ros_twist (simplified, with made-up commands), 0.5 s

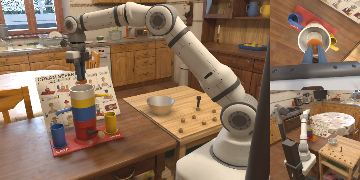R 635 291 312, -1 0 -100, 40 -92 0, 13. Base. Camera -256 676 582, 75 -57 -33, -61 -79 -3

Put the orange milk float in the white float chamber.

twist: {linear: {x: 0.001, y: 0.008, z: -0.018}, angular: {x: 0.00, y: 0.00, z: 0.00}}
gripper: {position: 0.008}
cmd_vel: {linear: {x: 0.000, y: 0.000}, angular: {z: 0.000}}
